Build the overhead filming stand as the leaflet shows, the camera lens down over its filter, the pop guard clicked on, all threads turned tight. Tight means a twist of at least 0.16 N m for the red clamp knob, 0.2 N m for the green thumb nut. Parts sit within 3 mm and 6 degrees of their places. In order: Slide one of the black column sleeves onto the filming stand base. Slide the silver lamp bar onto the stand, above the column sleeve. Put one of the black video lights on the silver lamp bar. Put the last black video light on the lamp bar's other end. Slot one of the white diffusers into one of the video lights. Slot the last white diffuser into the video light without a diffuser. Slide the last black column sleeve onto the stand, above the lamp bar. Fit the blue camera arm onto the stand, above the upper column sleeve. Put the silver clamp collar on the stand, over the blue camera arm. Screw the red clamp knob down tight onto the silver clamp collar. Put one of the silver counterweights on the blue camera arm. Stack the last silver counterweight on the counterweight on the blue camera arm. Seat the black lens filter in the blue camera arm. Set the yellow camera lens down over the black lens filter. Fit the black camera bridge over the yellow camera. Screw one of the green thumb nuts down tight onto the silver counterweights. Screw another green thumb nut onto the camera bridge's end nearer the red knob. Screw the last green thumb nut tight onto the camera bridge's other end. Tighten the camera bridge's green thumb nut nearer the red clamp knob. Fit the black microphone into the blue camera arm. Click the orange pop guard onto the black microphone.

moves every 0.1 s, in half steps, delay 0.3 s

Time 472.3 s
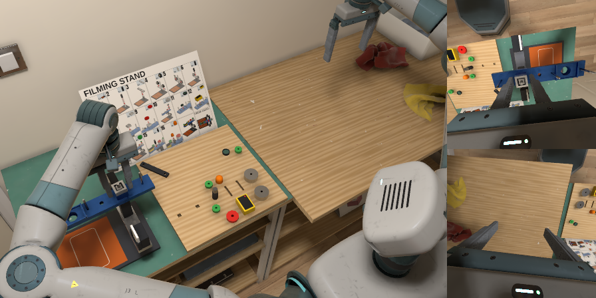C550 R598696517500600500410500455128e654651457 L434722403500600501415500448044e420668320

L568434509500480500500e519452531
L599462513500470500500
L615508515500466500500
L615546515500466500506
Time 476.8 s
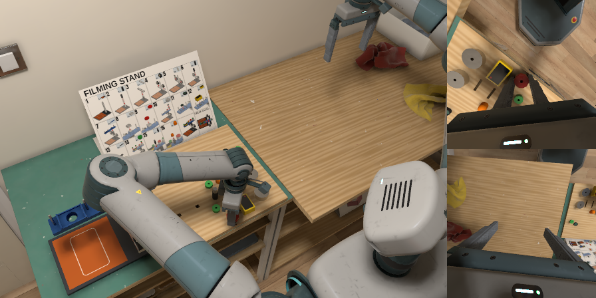C550 R598696517500600500411500455128e654651457 L511774414500600500480500402038e441677375

hold
hold
L497500497
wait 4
L501486497
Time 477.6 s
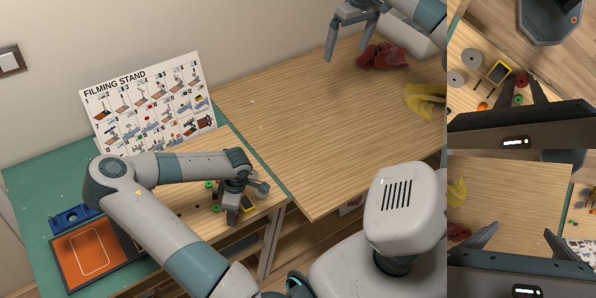C550 R598696517500600500411500455128e654651457 L510775414500600500480500402038e441677375

L498468496
L491438495500496500500
L478414494500492500500
L456400492500482500500
L430396488500472500500e465442419
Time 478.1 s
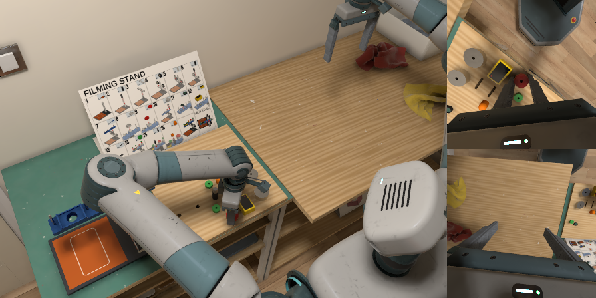C550 R598696517500600500411500455128e654651457 L510770414500600500480500402038e440674374

L414398486500466500500
L407398484500464500500
L407400484500462500500
L405402485500462500500
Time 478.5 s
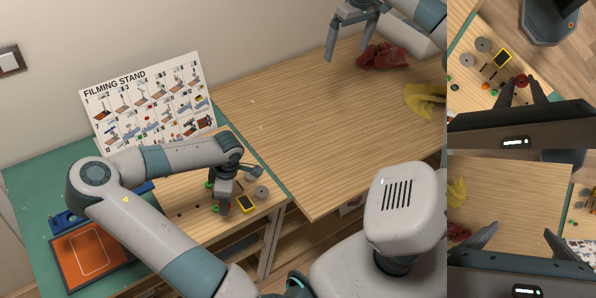C550 R598696517500600500411500455128e654651457 L500753412500600500494500400038e435664361

L404402483498462501500
L404402483499462503500e484472424
L404404483499460503500e491470430
L404404483501460502500e493474436
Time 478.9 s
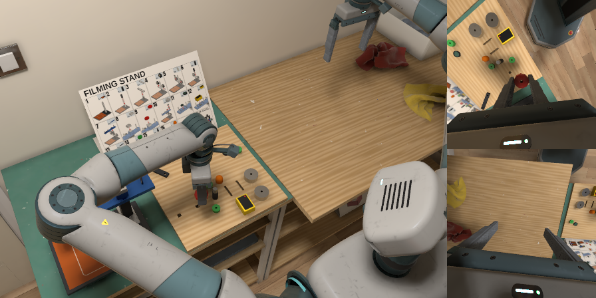C550 R598696517500600500410500455128e654651457 L483736410501600501517500401038e429658344

L403406484500460500500e495478441
L398410484500460500500
L389432483498456501500
L381456480499452503500
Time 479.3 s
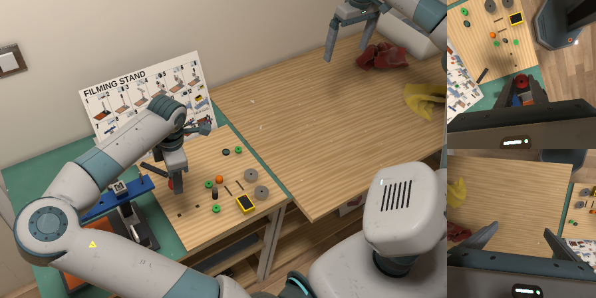C550 R598696517500600500410500455128e654651457 L466719408500600501540500408038e427654331

L381486480499452503500
L388506481499456503500
L412516486499466503500e492514480
L442516490501476502500
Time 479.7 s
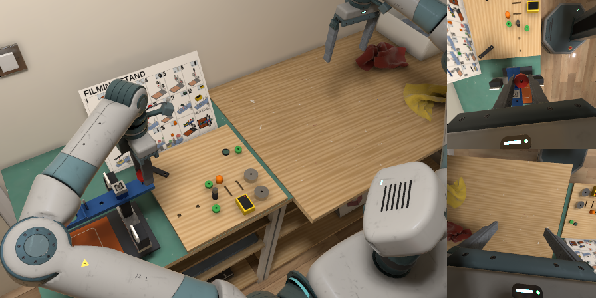C550 R598696517500600500411500455128e654651457 L447710405501600500563500423038e425654323

L470510495501486502500
L490502496
hold
hold
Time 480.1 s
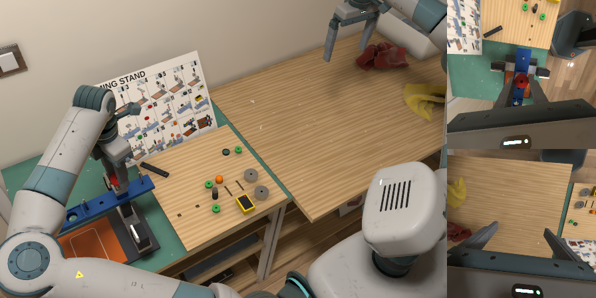C550 R598696517500600500411500455128e654651457 L434713403500600500576500434038e424657319

hold
hold
L502498499
hold
L504498500
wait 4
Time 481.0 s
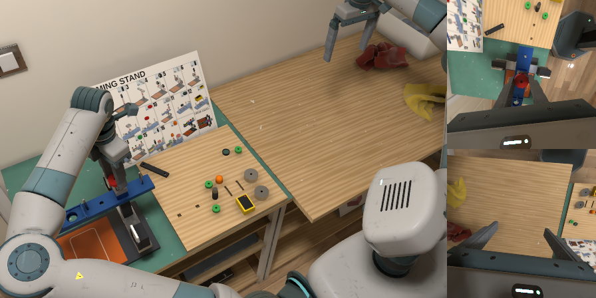C550 R598696517500600500411500455128e654651457 L434713403500600500576500435038e424657319

L502502499
L502508499
L504512498
L504514498
L502514499
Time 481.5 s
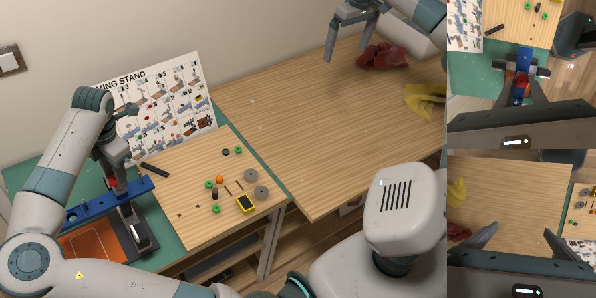C550 R598696517500600500411500455128e654651457 L434713404500600500576500435038e424657319

L502512499
L502510499
L502504499
hold
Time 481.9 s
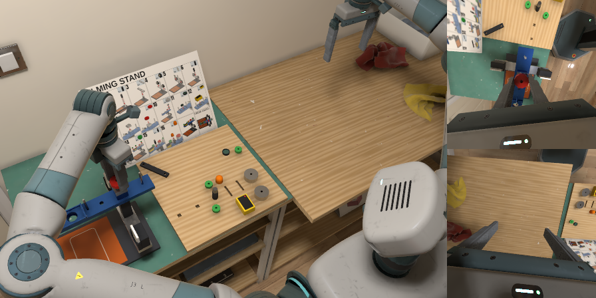C550 R598695517500600500411500455128e654651457 L434716404500600500576500435038e423658319

hold
L502500499500546500500
L502500499500592500500
L502500499502628499500e494516507
L502500499502638499500
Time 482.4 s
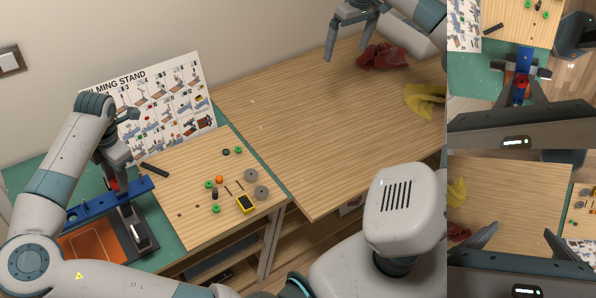C550 R598696517500600500411500455128e654651457 L434716404500600500572500431038e423659319

L502500499502640499500
L502500499502638499500e497514508
L502500499502638499500
L502500499502640499500
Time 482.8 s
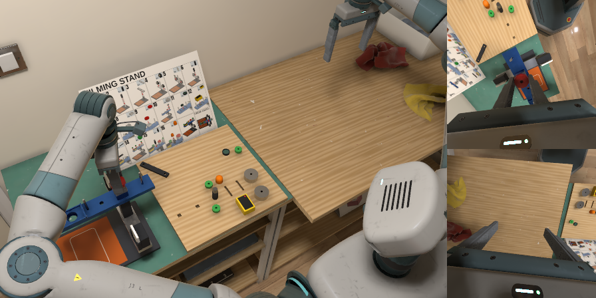C550 R598696517500600500411500455128e654651457 L434716403500600500503500400038e422662320

L502500499502640499500
L503500501502640499500e497514508
L503500501502640499500
L503500501502640499500
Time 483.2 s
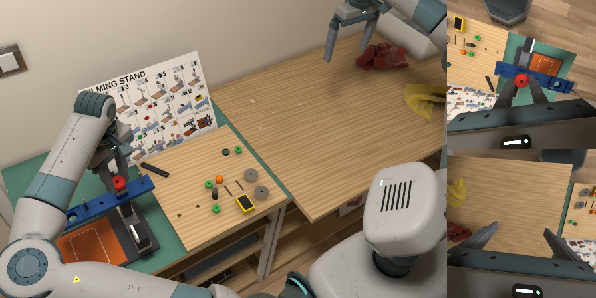C550 R598696517500600500410500455128e654651457 L434716403500600500428500431038e421664320

L503500501501640497500e497514508
L503500501499640498500
L503500501499640498500
L503500501499640498500e498514510
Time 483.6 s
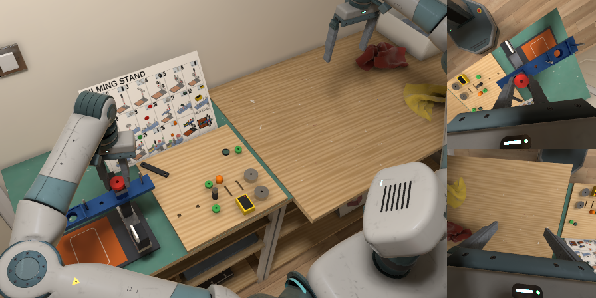C550 R598695517500600500411500455128e654651457 L434716403500600500400500506038e421667321

L504500500501640497500
L504500500501640497500
L504500500499640498500e498514510
L504500500500640500500
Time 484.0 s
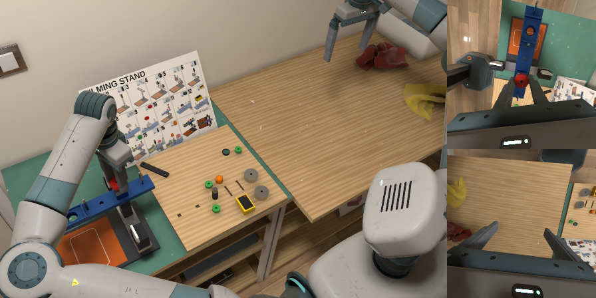C550 R598696517500600500411500455128e654651457 L434716403500600500438500578038e420669322

L504500500500640500500e499508507
L504500500500638500500
L504500498500638500500
L504500498500640500500e499510507
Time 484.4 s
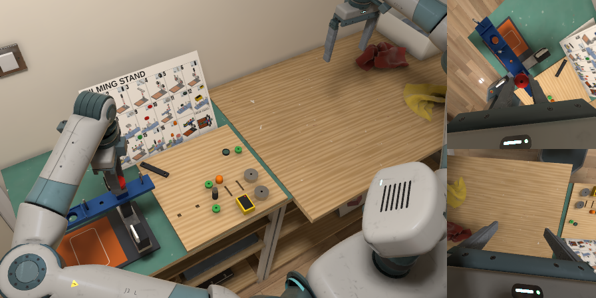C550 R598695517500600500411500455128e654651457 L434716403500600500516500599038e420671322

L504500498500640500500
L504500498500632500500
L504500498500594500500
hold
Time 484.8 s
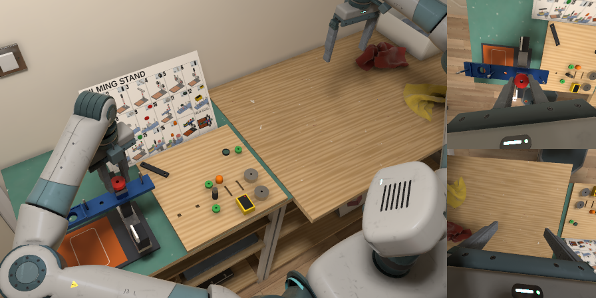C550 R598696517500600500411500455128e654651457 L434717404499600500583500555038e419673323

hold
hold
L504500498500502500500
hold
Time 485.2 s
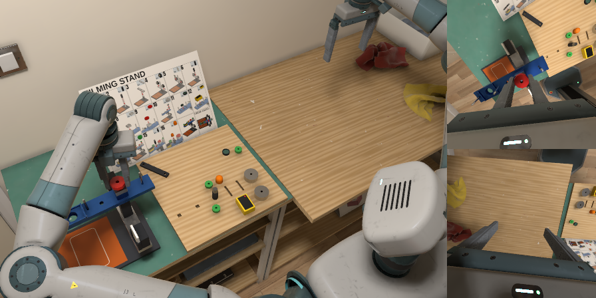C550 R598696517500600500411500455128e654651457 L434717404500600500598500518038e419674323

hold
L504500498500482500510
L504500498500458500500e502492506
L504500498500420500500
L501498497500390500500
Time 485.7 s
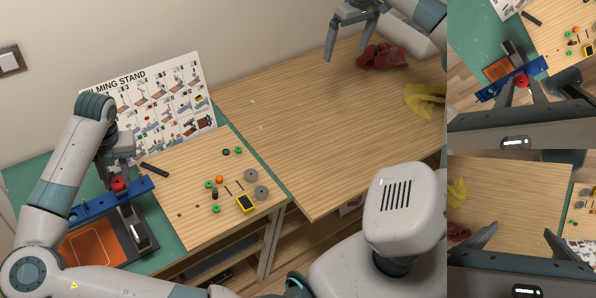C550 R598696517500600500411500455128e654651457 L434717404500600500598500519039e419674323

L501498497500370500500e503488501
L499498498500364500500
L502496499500362500500
L502498499500362500500e503488503
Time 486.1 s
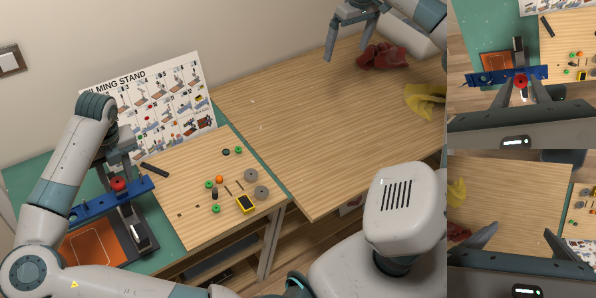C550 R598696517500600500410500455128e654651457 L434717404500600500572500569048e419673323

L502498499500362500500
L501498497500360500500
L501498497500360500500e503488503
L501498497500360500500
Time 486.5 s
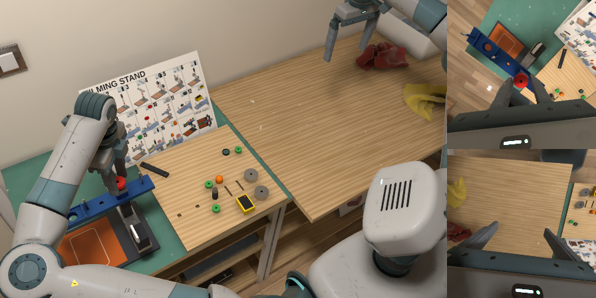C550 R598696517500600500410500455128e654651457 L434717404500600500498500600048e420670322

L501498497500362500500
L503498497498362501500e504484500
L503498497498362501500
L502496499500362500500
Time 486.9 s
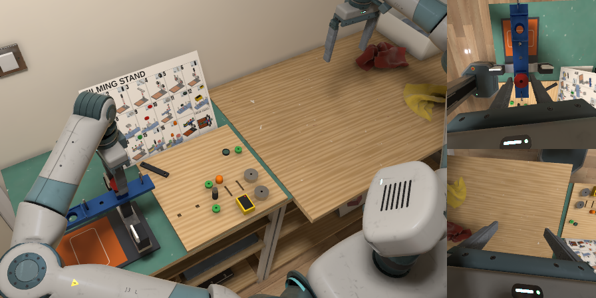C550 R598696517500600500411500455128e654651457 L434717404500600500424500565048e420669321

L502498499500362500500e503488503
L502498499500360500500
L502498499500360500500
L502498499500360500500e505484502
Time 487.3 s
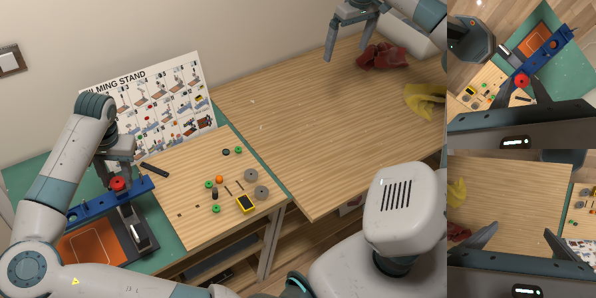C550 R598696517500600500411500455128e654651457 L434717404500600500401500488048e421666321

L502498499500362500500
L501498497500362500500
L501498497500362500500e505484502
L501498497500360500500
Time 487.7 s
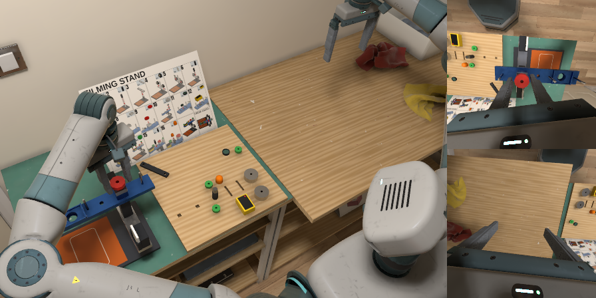C550 R598696517500600500410500455128e654651457 L434717404500600500443500418048e421664320

L502498499500360500500
L502498499500368500500e507482501
L501498497500408500500
L501498497500452500500
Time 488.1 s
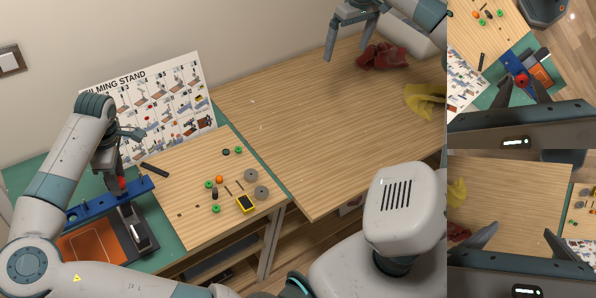C550 R598696517500600500411500455128e654651457 L434717404500600500523500403048e422661320

hold
L501498497500498500460
L502498499501500502460
L502498499501500502461
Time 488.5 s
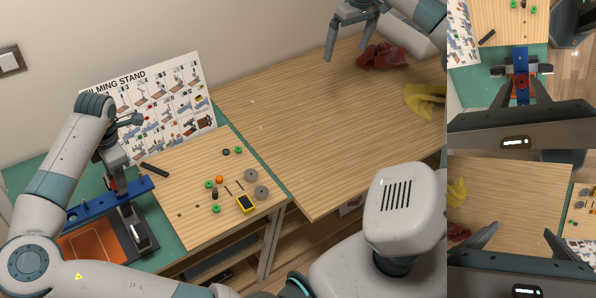C550 R598696517500600500410500455128e654651457 L434717404500600500560500420048e423659319

hold
L502498499500508500500
L502498499500546500500
L502498499500588500500
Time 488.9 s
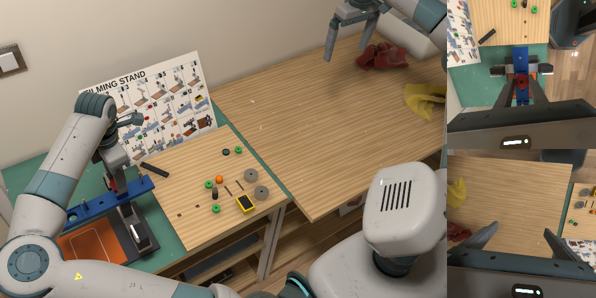C550 R598696517500600500411500455128e654651457 L434717404500600500560500420038e423659319

L502498499502620499500
L502498499502630499500e496514506
L502498499502634499500
L502498499502634499500
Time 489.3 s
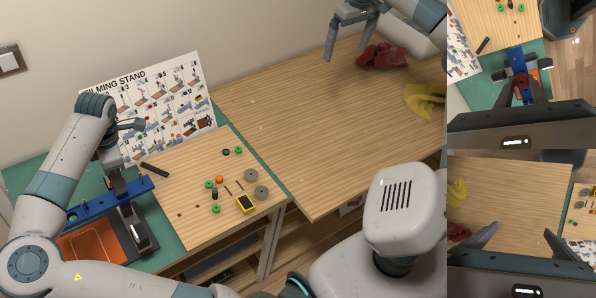C550 R598696517500600500411500455128e654651457 L434717403500600500523500403038e422661320

L502498499502636499500e497514508
L502498499502636499500
L503498501502634499500
L503498501502634499500e497512508
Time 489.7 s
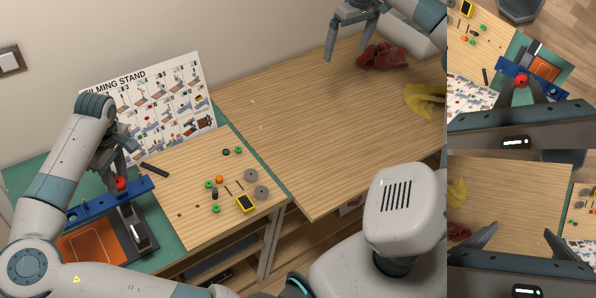C550 R598696517500600500411500455128e654651457 L434717403500600500446500416038e421664320

L503498501502634499500
L503498501502636499500
L503498501502634499500e497514508
L503498501501634497500
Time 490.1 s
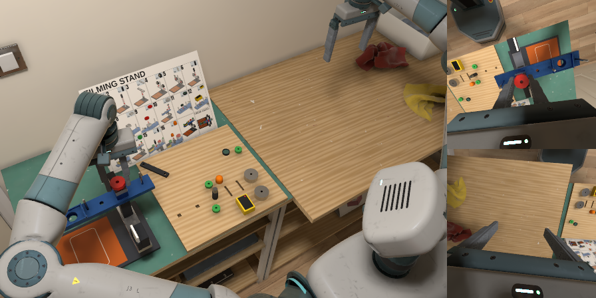C550 R598695517500600500411500455128e654651457 L434717403500600499402500481038e421666321

L503498501501634497500
L504498500501636497500e499510507
L504498500499636498500
L504498500499634498500
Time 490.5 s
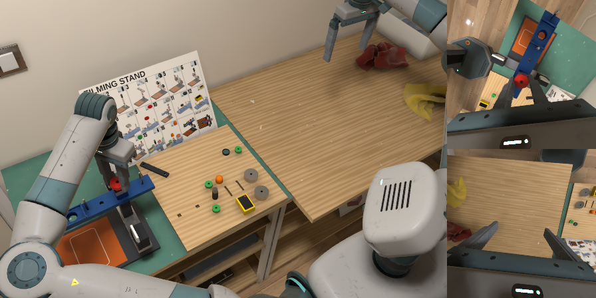C550 R598695517500600500411500455128e654651457 L434717403500600500419500558038e420668321

L504498500499634498500
L504498500499634498500e499508507
L504498500499636498500
L504498500500636500500
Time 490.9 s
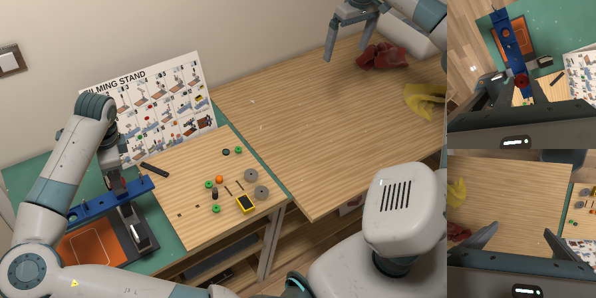C550 R598696517500600500411500455128e654651457 L434717403500600500486500599038e420671322

L504498498500634500500
L504498498499634498500e499510507
L504498498499634498500
L504498498500628500500
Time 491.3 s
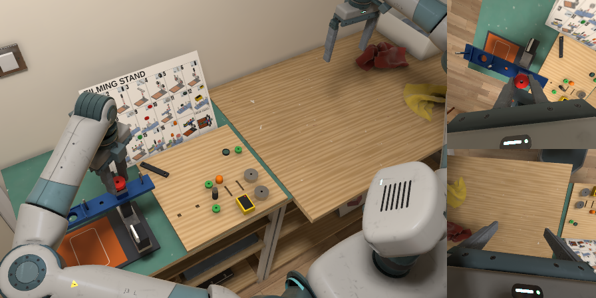C550 R598696517500600500411500455128e654651457 L434717404499600500562500578038e419672323

L504498498500590500500
hold
hold
L504498498500504500500
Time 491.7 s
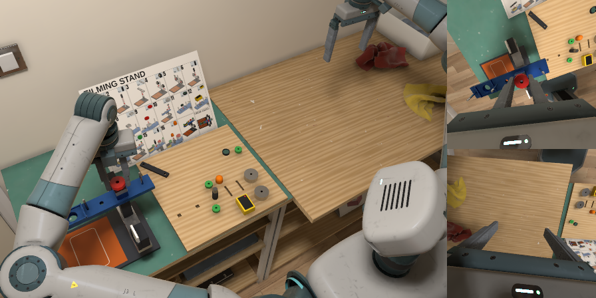C550 R598696517500600500410500455128e654651457 L434717404500600500599500517038e419674323

hold
hold
L504498498500480500510
L504498498500458500500e502494506
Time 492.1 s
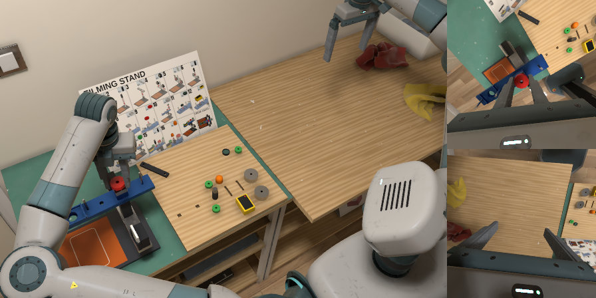C550 R598696517500600500411500455128e654651457 L434717404500600500599500510038e419674323

L504498498500420500500
L501496497500390500500e503488501
L499498498500370500500
L499498498500364500500
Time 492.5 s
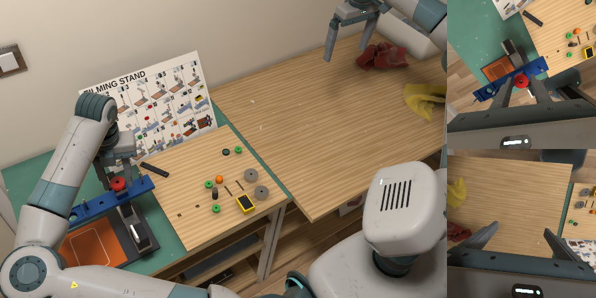C550 R598696517500600500410500455128e654651457 L435717404500600500595500531048e419674323

L501498497500362500500e503490501
L502498499500362500500
L504498498500362500500e504484500
L504498498500362500500
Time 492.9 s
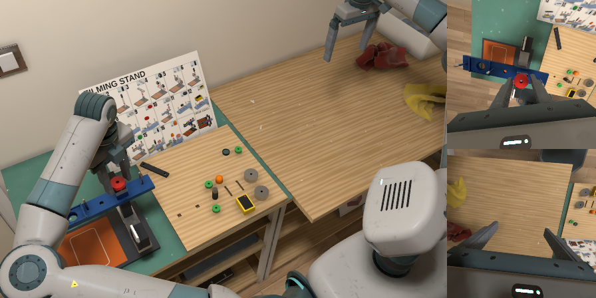C550 R598696517500600500411500455128e654651457 L434717404500600500544500590048e419672323

L501498497498360501500
L501498497498360501500e503486503
L501498497500360500500
L502496499501362502500
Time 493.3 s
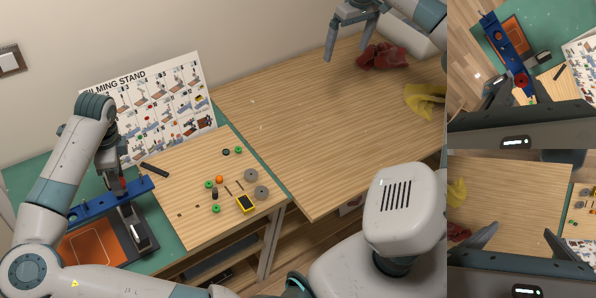C550 R598696517500600500410500455128e654651457 L435717404500600500463500593048e420670322

L501498497500362500500e503488503
L502498499500362500500
L502498499500360500500
L502498499500362500500e505484502
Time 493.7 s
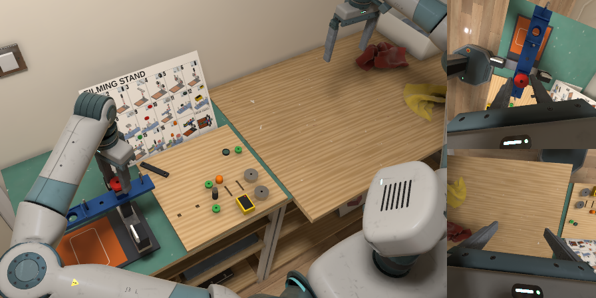C550 R598696517500600500411500455128e654651457 L434717404500600500406500535048e420668321

L501498497500362500500
L501496497500362500500
L501498497500360500500e505484502
L502498499500360500500
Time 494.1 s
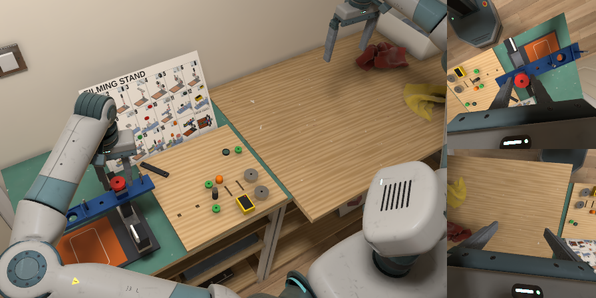C550 R598696517500600500410500455128e654651457 L434717404500600500411500454048e421665320

L502498499500360500500
L504498498500362500500e505484502
L501498497500362500500
L501498497500370500500
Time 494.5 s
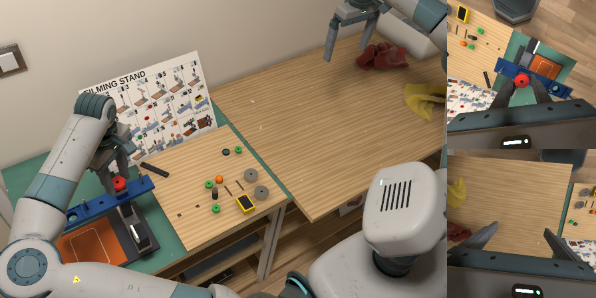C550 R598696517500600500411500455128e654651457 L434717404500600500475500403048e422663320

L501498497500408500500
L502498499500452500500
hold
L501498497500496500460
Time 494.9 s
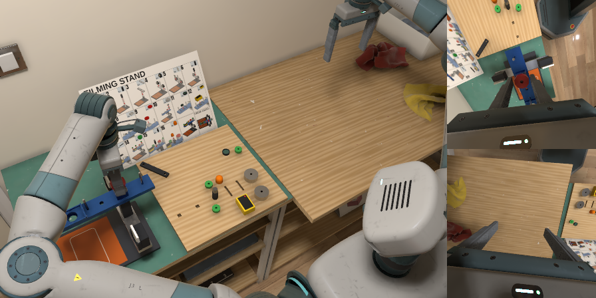C550 R598696517500600500411500455128e654651457 L434717404500600500548500412048e422661320

L501498497500500500460
L501498497500500500460
L502498499500500500490
L502498499500508500490
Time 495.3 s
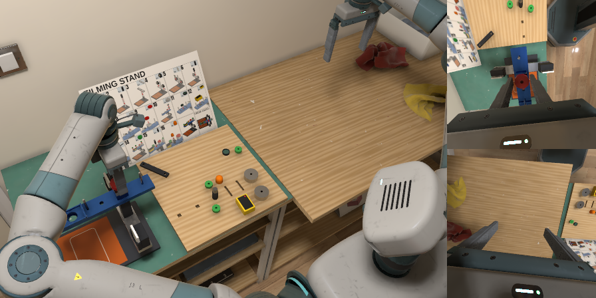C550 R598696517500600500411500455128e654651457 L434717404500600500554500416037e422661320

L502498499502544499490e500502504
L502498499502586499500
L502498499502618499500
L502498499502630499500e497514508
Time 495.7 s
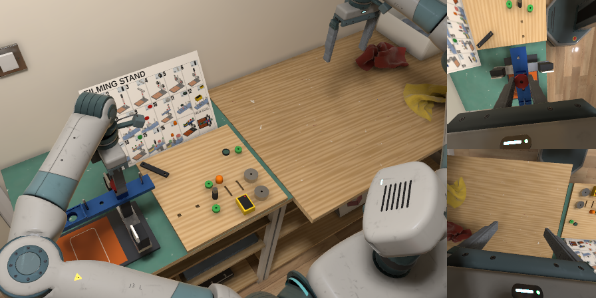C550 R598696517500600500411500455128e654651457 L434717404500600500548500412036e422661320

L502498499502632499500
L502498499502632499500
L502498499502632499500e497512508
L502498499502634499500
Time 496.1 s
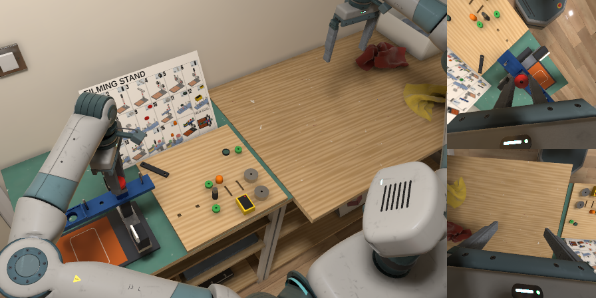C550 R598696517500600500411500455128e654651457 L434717403500600500477500403036e422663320

L503498501502634499500
L503498501499634498500e497514508
L503498501499632498500
L503498501499632498500
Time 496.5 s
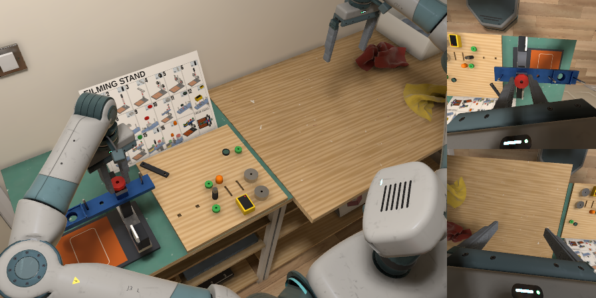C550 R598695517500600500411500455128e654651457 L434717403500600500414500448036e421665320

L503498501499632498500e498512510
L503498501499634498500
L503498501499634498500
L504498500499632498500e499510507
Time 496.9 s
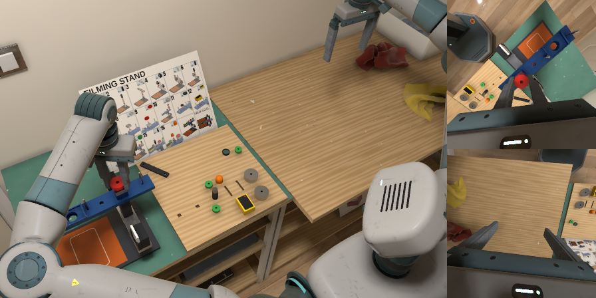C550 R598695517500600500411500455128e654651457 L434717403500600500403500525036e420668321

L504498500499632498500
L504498500499632498500
L504498500499634498500e499510513
L504498500499634498500
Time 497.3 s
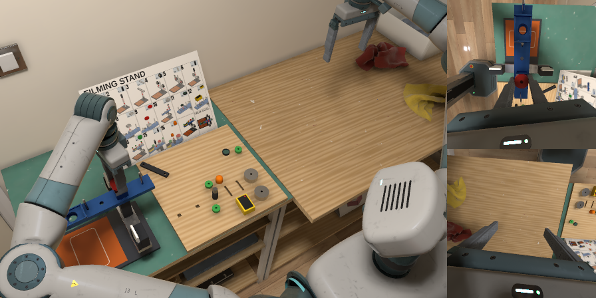C550 R598696517500600500410500455128e654651457 L434717403499600500450500587036e420669321

L504498500499632498500
L504498500500632500500e499510507
L504498498500632500500
L504498498500634500500
